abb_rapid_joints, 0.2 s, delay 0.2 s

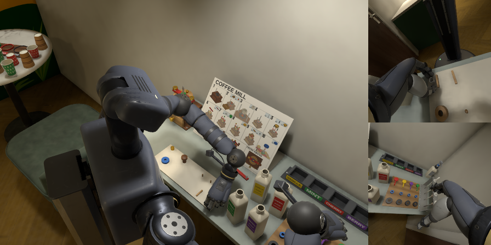R joints 72 84 -53 131 -105 80 -134, 441 -329 1140, 0 0 -100, 100 0 0, 96, tips 15 -12 123, 21 106 124, 4 106 125, -13 107 122, -28 104 102. L joints 63 25 -96 91 103 -74 -81, 344 43 825, -9 11 -99, 81 58 0, 26, tips 14 -26 124, 24 -67 126, 6 -67 125, -10 -40 66, -21 -39 59. Torso joints 752. Base. Camera -23 -544 1939, 28 66 -70, 91 -41 -1
T_ROB_R: MoveAbsJ [72.4,84.0,-53.3,130.8,-105.5,79.9,-133.5], vmax, fine, tool0;
T_ROB_R: g_MoveTo 96.0;
T_ROB_R: Set_thumb [14.9,-12.0,123.1];
T_ROB_R: Set_index [21.1,105.6,124.2];
T_ROB_R: Set_middle [3.9,106.3,125.3];
T_ROB_R: Set_ring [-12.5,106.7,121.6];
T_ROB_R: Set_little [-28.1,104.4,102.2];
T_ROB_L: MoveAbsJ [62.5,24.6,-95.6,91.2,103.3,-73.8,-81.4], vmax, fine, tool0;
T_ROB_L: g_MoveTo 26.3;
T_ROB_L: Set_thumb [14.4,-26.0,124.3];
T_ROB_L: Set_index [23.9,-67.4,125.9];
T_ROB_L: Set_middle [6.2,-67.4,125.4];
T_ROB_L: Set_ring [-9.9,-40.0,65.8];
T_ROB_L: Set_little [-21.1,-38.8,59.3];
Set_torso [751.6];
Set_base [0.0,0.0,0.0];

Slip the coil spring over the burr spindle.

T_ROB_L: MoveAbsJ [62.5,24.6,-95.7,91.2,103.2,-73.7,-81.4], vmax, fine, tool0;
T_ROB_L: g_MoveTo 15.5;
T_ROB_L: Set_thumb [15.4,-32.0,124.3];
T_ROB_L: Set_index [23.9,-60.4,125.9];
T_ROB_L: Set_middle [6.3,-62.3,125.4];
T_ROB_L: Set_ring [-10.0,-40.1,65.7];
T_ROB_L: Set_little [-20.8,-38.9,59.3];
